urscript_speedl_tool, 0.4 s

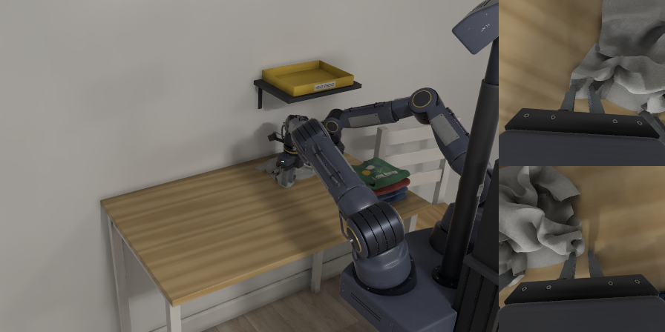R 285 971 1815, -11 97 21, 93 2 37, 22. L 152 971 1731, -9 99 8, 63 0 78, 22. Base. Camera 985, 1 47 88, 100 -2 0

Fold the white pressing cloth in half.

speedl(in_tool([0.000, 0.000, 0.000, 0.00, 0.00, 0.00]), a=5) # right
rq_move(204) # right
speedl(in_tool([0.000, 0.000, 0.001, 0.00, 0.00, 0.00]), a=5) # left
rq_move(210) # left
set_base([0.000, 0.000, 0.000])
